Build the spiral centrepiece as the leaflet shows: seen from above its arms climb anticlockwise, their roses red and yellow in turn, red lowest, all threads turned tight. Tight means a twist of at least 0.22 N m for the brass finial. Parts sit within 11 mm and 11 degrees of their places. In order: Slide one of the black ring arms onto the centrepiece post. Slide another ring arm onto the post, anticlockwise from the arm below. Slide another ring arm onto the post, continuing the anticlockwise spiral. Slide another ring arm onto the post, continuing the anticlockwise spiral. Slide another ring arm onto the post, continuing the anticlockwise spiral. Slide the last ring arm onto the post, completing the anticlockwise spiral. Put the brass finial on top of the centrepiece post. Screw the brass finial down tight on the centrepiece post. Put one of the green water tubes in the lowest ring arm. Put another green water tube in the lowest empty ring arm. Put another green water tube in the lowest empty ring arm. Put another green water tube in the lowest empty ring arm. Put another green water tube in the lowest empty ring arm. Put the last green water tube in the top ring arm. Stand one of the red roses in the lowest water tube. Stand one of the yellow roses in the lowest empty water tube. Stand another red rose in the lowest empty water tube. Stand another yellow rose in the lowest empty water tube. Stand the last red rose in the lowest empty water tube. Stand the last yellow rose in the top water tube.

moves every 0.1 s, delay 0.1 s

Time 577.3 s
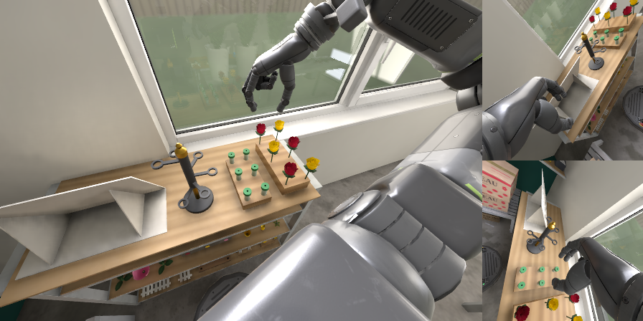C546 R516548339500600500401500517046t515516624i524577625m506577625r490540566l478539560e607527311 L393548252500600500484500401047t515484624i524423625m506422625r490460566l479461559e377546168 E465547

B501502476
hold
hold
hold
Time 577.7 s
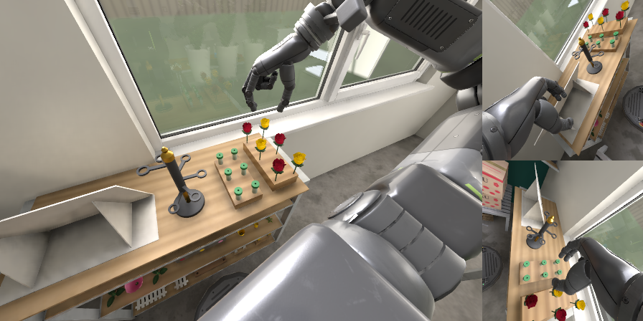C546 R516548339500600500401500517046t515516624i524577625m506577625r490540566l478539560e607527311 L393548252500600500484500401047t515484624i524423625m506422625r490460566l479461559e377546168 E465547

hold
hold
hold
R500500502
R501502505500501501500
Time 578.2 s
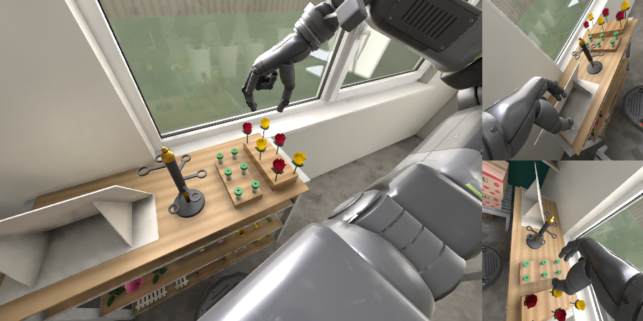C547 R516548339500600500401500517046t515516624i524577625m506577625r490540566l478539560e606527310 L393548252500600500484500401047t515484624i524423625m506422625r490460566l479461559e377546168 E465547

R503504509500502502500e503508500
R505506514500503503500e504511500
R506508518500503504500e505515501
R507511521500503505500e504519503
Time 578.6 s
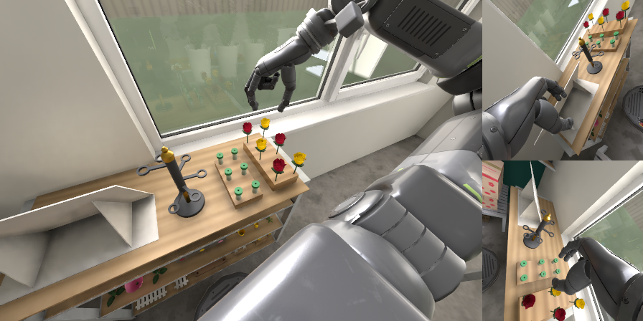C547 R517550343497600500402497520046t515516624i524577625m506577625r490540566l478539560e607530311 L393548252500600500484500401047t515484624i524423625m506422625r490460566l479461559e377546168 E465547

R506515524500504505500e504523504
R505519526500504505500e503525505
R503523527500503505500e500528508
R499526527500502505500
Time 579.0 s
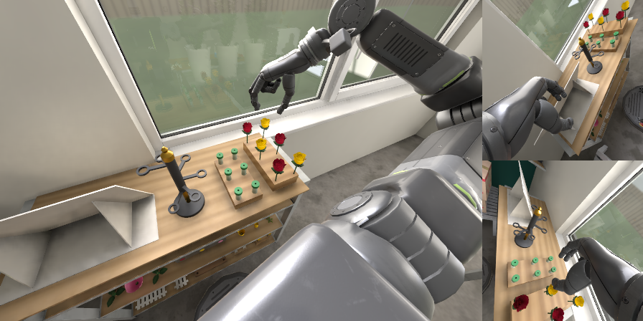C547 R519556352489599500404490524046t515516624i524577625m506577625r490540566l478539560e609539312 L393548252500600500484500401047t515484624i524423625m506422625r490460566l479461559e377546168 E465547

R494530527500501504500e495531512
R489533526500500503500e492532515
R484536523501499502500e487534518
R478535521502498501500e484528519
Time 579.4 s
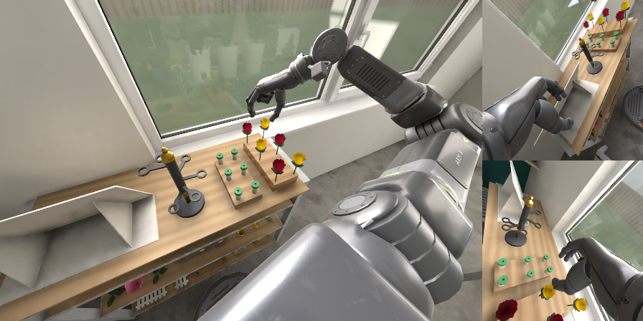C547 R516570363484599499405484525046t515516624i524577625m506577625r490540566l478539560e607553317 L393548252500600500484500401047t515484624i524423625m506422625r490460566l479461559e377547168 E465547

R472535517502496500500e482520519
R468533515503494499500e478516521
R465532511505493498500e475515521
R463530508506492497500e473513521
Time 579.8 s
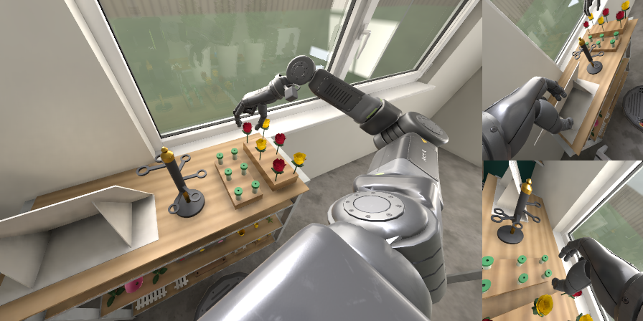C547 R505583370484599502403484518046t515516624i524577625m506577625r490540566l478539560e599561325 L393548252500600500484500401047t515484624i524423625m506422625r490460566l479461559e377546168 E465547

R464527506507492496500e473507520
R465523504507492495500e473503519
R467520503508492494500e474501517
R470516501508492495500e475498515
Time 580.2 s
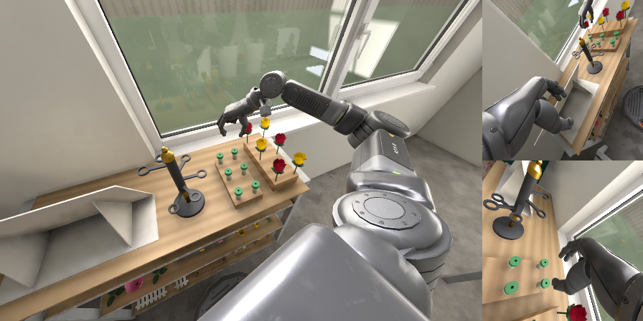C547 R491595373490599509401489506046t515516624i524577625m506577625r490540566l478539560e588565333 L393548252500600500484500401047t515484624i524423625m506422625r490460566l479461559e378546168 E465547

R474513501508492495500e477497513
R479510501508493495500e480495511
R483508501507495496500e485495508
R487505501505496497500e488495506
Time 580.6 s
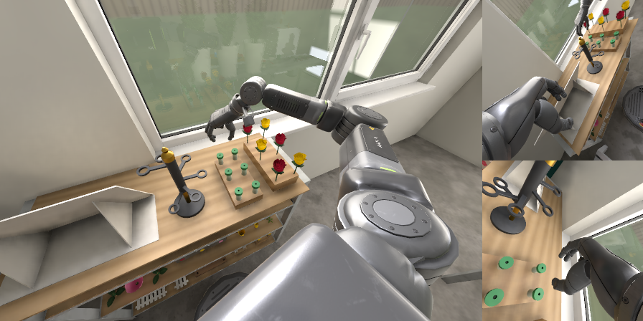C547 R481600374496598520400497494046t515516624i524577625m506577625r490540566l478539560e578564339 L393548252500600500484500401047t515484624i524423625m506422625r490460566l479461559e378546168 E465547

R491503500504497498500e492496504
R496502500
R499501499501499499500
hold
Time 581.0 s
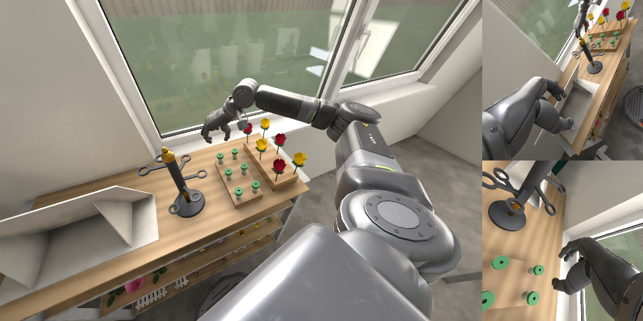C547 R477602374498597524400500491046t515516624i524577625m506577625r490540566l478539560e574563341 L393548252500600500484500401047t515484624i524423625m506422625r490460566l479461559e378546168 E465547

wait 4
R501499499
hold
hold
R501499500
hold
hold
R501505500
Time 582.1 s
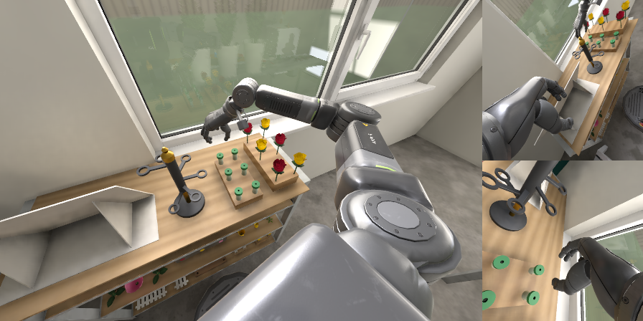C547 R477602374498597524400500490046t515516624i524577625m506577625r490540566l478539560e574563341 L393548252500600500484500401047t515484624i524423625m506422625r490460566l479461559e378546168 E465547

R501514500
R501526499
R500533499
R500530500
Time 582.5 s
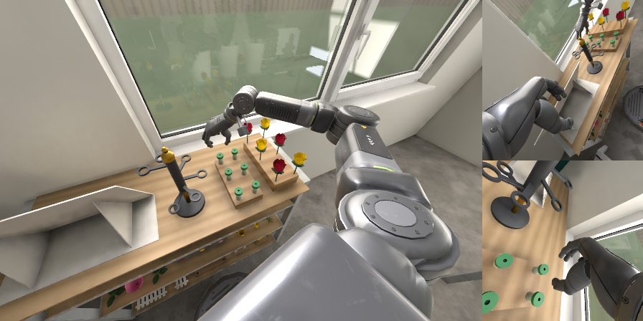C547 R478609374498597524400501490046t515516624i524577625m506577625r490540566l478539560e575565341 L393548252500600500484500401047t515484624i524423625m506422625r490460566l479461559e378546168 E465547

R500520500
R501509500
hold
hold
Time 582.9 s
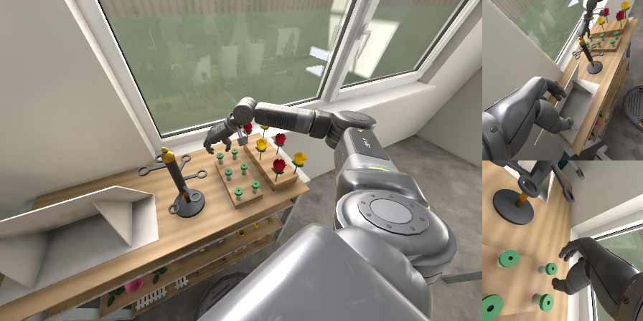C547 R477617374498597524400500490046t515516624i524577625m506577625r490540566l478539560e575568340 L393548252500600500484500401047t515484624i524423625m506422625r490460566l479461559e378546168 E465547

hold
R500503500
R500507500
R500513500
R500515500t500503500i500498500m500497500
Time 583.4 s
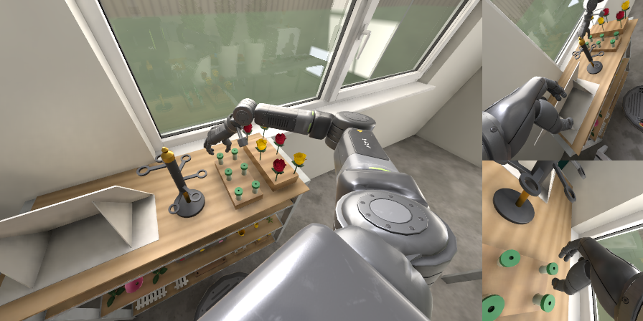C547 R477618374498597524400500490046t515516624i524577625m506577625r490540566l478539560e574568340 L393548252500600500484500401047t515484624i524423625m506422625r490460566l479461559e378546168 E465547

R500514500t500505500i500496500m500495500
R501510499
R501505499t500504500i500496500m500495500
Rt500503500i500496500m500495500
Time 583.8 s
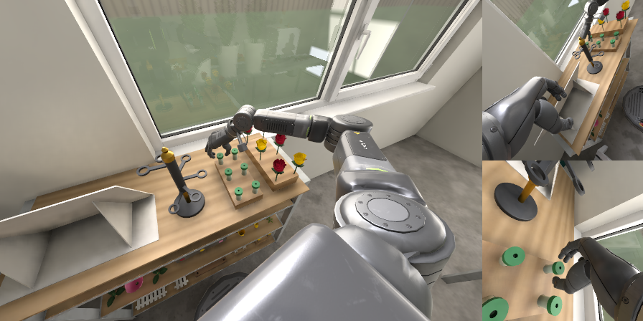C547 R477624374498597524400500490039t515520624i524574625m506573625r490540566l478539560e574570340 L393548252500600500484500401047t515484624i524423625m506422625r490460566l479461559e378546168 E465547

Rt500503500m500495500
R500499500t500503500i500497500m500495500
Rt500503500i500497500m500495500
Rt500503500i500497500m500495500
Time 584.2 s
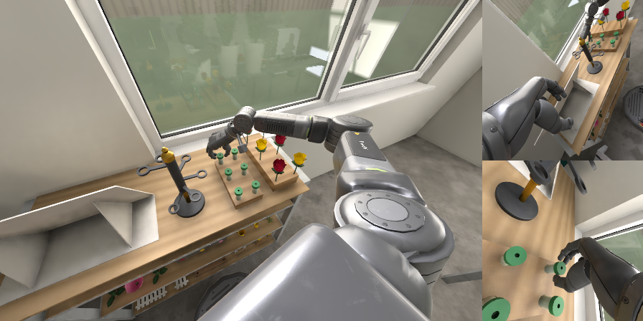C547 R477624374498597524400500490031t515523624i523570625m506567625r490540566l478539560e574571340 L393548252500600500484500401047t515484624i524423625m506422625r490460566l479461559e378546168 E465547

Rt500503500i500497500m500495500
Rt500499500i500497500m501500500
Ri500497500m500501499
Ri500497500
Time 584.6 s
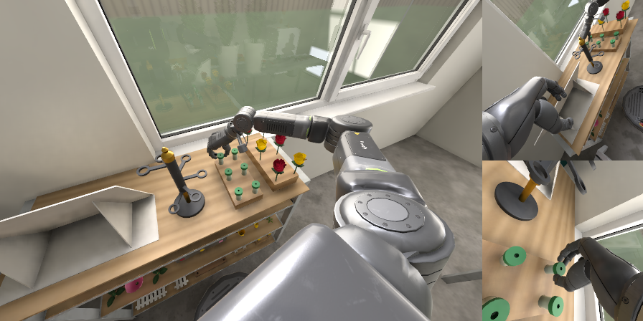C547 R477624374498597524400500490026t515524624i523566625m506564626r490540566l478539560e574571340 L393548252500600500484500401047t515484624i524423625m506422625r490460566l479461559e378546168 E465547

Ri500497500
R501498500i500497500m500501500
R501492500i500496500
R500484500t500503500i500501500m500499500
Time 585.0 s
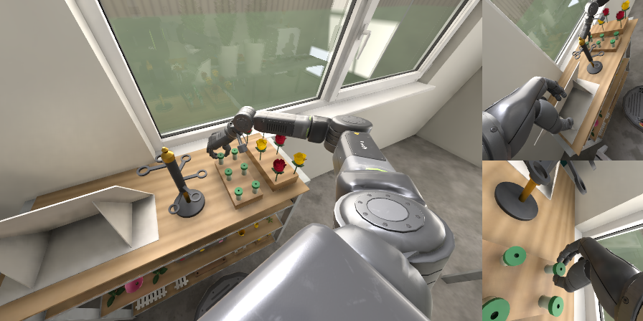C547 R477624374498597524400500490026t515523624i524563625m506565625r490540566l478539560e574571340 L393548252500600500484500401047t515484624i524423625m506422625r490460566l479461559e378546168 E465547

R500475500t500506499i500500499r500500498l501501498
R501467499i500501500r500500497e502486502
R501458498i500499500m500499500l501500497e502483502
R502452495500499500500t500502500i500498500m500498500r500500497l500500498e501483502
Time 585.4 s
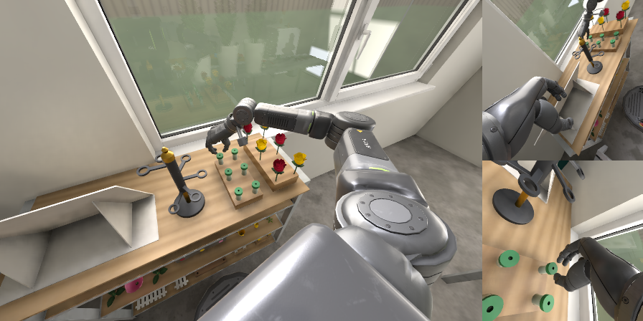C547 R477615374498597524400500490021t515527624i524563625m506564625r490540564l479539558e575567340 L393548252500600500484500401047t515484624i524423625m506422625r490460566l479461559e378546168 E465547

R503447489500497500500t500502501i500497500m500496501r500500502l500500502e503482501
R505447482500495500500i500496500r500500503l500500503
R507450473500492500500t500503501m500496501
R509455464500489500500t499504500i500496500m500494500
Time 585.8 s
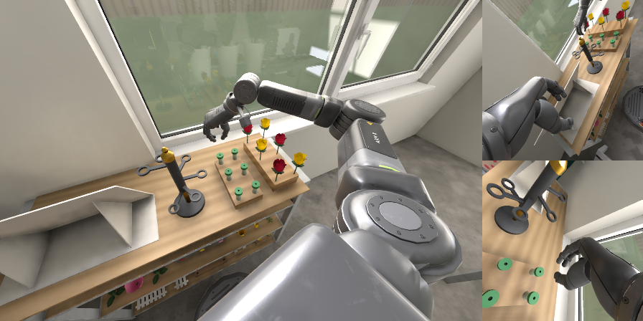C547 R478595370497597524401500487016t516530624i524560625m506561626r490540565l479539559e576560341 L393548252500600500484500401047t515484624i524423625m506422625r490460566l479461559e378546168 E465547

R508469465499490500500t499505500i500496500m500494499
R505485479499494500500t500505500i500496500m500494499
Rt500505500i500496500m500494500
Rt500505500i500496500
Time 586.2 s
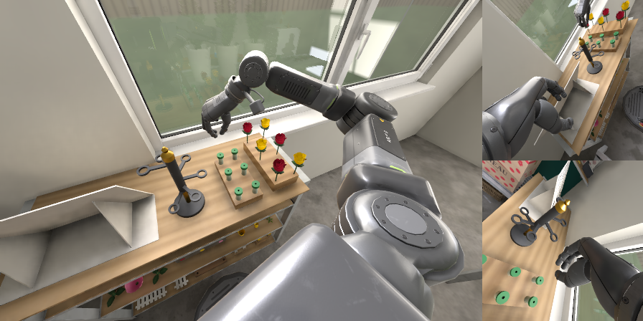C547 R481582358494597524403500475006t515535624i524556625m506555625r490540566l479539560e579556340 L393548252500600500484500401047t515484624i524423625m506422625r490460566l479461559e378546168 E465547

R500500501500500500500t500505500i500496500
Rt500505500i500497500
Rt500502499i500499500m500499499
Rt500506498i499497499m500497498r500500499l500500499
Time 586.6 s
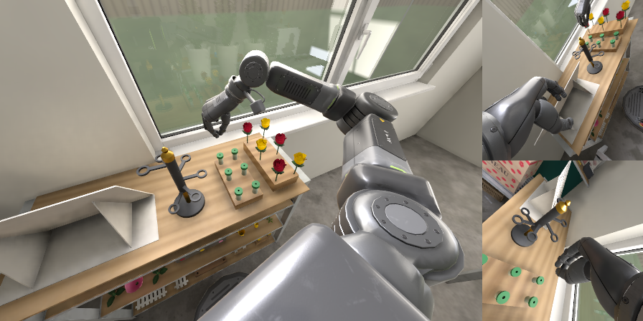C547 R481582358494597524403500474000t515540625i524551625m506551626r490540566l479539560e579556339 L393548252500600500484500401047t515484624i524423625m506422625r490460566l479461559e378546168 E465547

Rt501509497i499496499m499495498r500500497l501500497
Rt500505498i499497499m500498499
Rt500503499i500499499
R500505503t500497500i500504500m500505500
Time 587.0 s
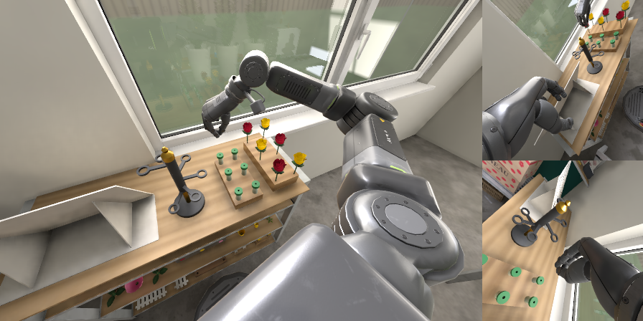C547 R481582358494597524403500474000t515542624i524550625m506550625r490540564l479539557e579556340 L393548252500600500484500401047t515484624i524423625m506422625r490460566l479461559e378546168 E465547

R499512507t500486501i501514502m500515501r500500502l500500502
R497524514t500476501i501522502m500525501
R496535521t500478500i500519500m500522500r500500502
R495544526500499500500i499515498m500514499r500500501l500500501
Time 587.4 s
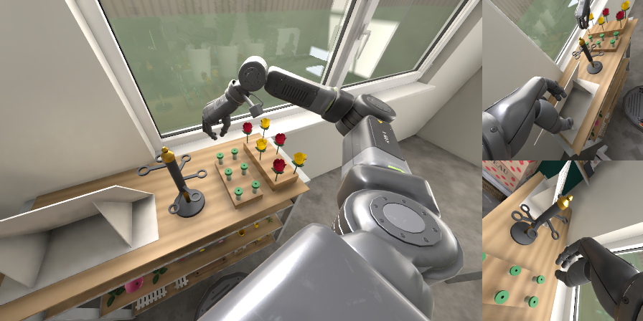C547 R480587361494597524403500474018t515530625i524563627m506563626r490540565l479539558e578558340 L393548252500600500484500401047t515484624i524423625m506422625r490460566l479461559e378546168 E465547

R495548527r500500501l500500501
R495548524i500504500m500502500
R496545521
R497535513e493511501
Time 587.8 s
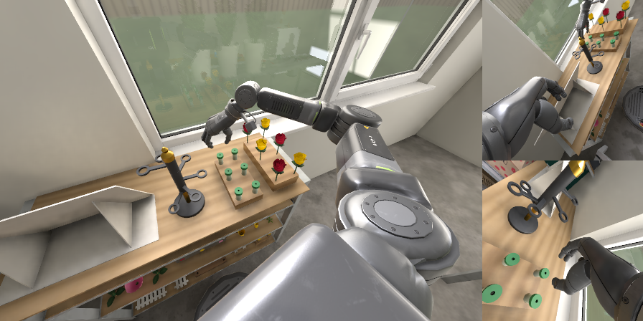C547 R478606371494597523404500473046t515517624i524577625m506577625r490540566l479539559e575565340 L393548252500600500484500401047t515484624i524423625m506422625r490460566l479461559e378546168 E465547

R499523505e498504500
R500510500e499502500
R501503499
hold
